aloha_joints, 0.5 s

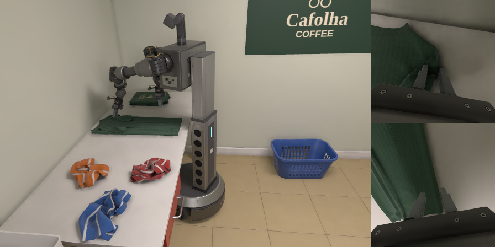R joints 87 -20 -112 120 -73 -12 26, 245 44 927, 0 -1 -100, 39 -92 0, 36. L joints 78 6 -122 61 -60 -18 -8, 630 188 818, 29 26 -92, 38 -91 -14, 26. Torso joints 826. Base. Camera -916 1523 1723, 48 -75 -46, -86 -52 -4
[1.358, 0.097, -2.122, 1.062, -1.054, -0.322, -0.142, 0.23, 1.526, -0.356, -1.948, 2.090, -1.275, -0.207, 0.453, 0.33, 0.826, 0.000, 0.000, 0.000]

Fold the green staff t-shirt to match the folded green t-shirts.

[1.355, 0.117, -2.125, 1.085, -1.044, -0.335, -0.140, 0.12, 1.526, -0.355, -1.947, 2.087, -1.274, -0.205, 0.449, 0.33, 0.826, 0.000, 0.000, 0.000]
